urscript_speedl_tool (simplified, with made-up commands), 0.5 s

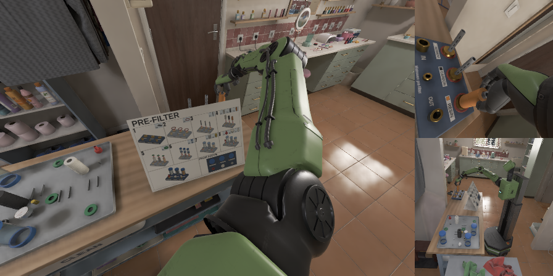R 88 432 729, 11 97 21, -86 -1 51, 30, tips 15 25 124, 24 70 125, 6 70 125, -10 43 56. Base. Head -49 48. Camera 570, 0 75 66, 100 0 0

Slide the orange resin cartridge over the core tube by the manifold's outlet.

speedl(in_tool([0.001, 0.000, 0.002, 0.00, 0.00, 0.00]), a=5)
rq_move(214)
set_thumb([-0.002, -0.010, 0.004])
set_index([0.002, 0.004, 0.000])
set_middle([-0.002, 0.004, 0.002])
set_ring([0.000, 0.000, 0.000])
set_base([0.000, 0.000, 0.000])
set_head([0.00, 0.00])
